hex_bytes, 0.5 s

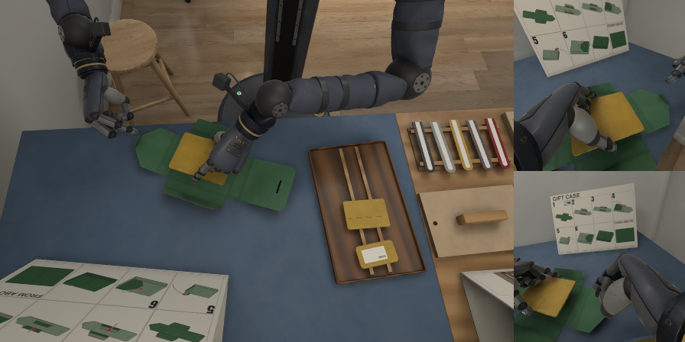R -268 604 329, 63 69 -35, -37 -13 -92, 0, tips 21 44 80, 17 47 124, 6 43 74, -10 40 66, -23 39 60. L -112 652 285, -54 82 19, 32 0 95, 67, tips 14 10 123, 16 -100 126, 6 -44 63, -10 -42 56, -22 -42 51. Base. Camera 1501, 1 93 36, 100 -1 0

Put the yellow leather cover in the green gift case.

800800800800800800FFF8008008008008008008008008008008008008008008007167F995D800800800774800800800800800800800800800800800800800800800800800800
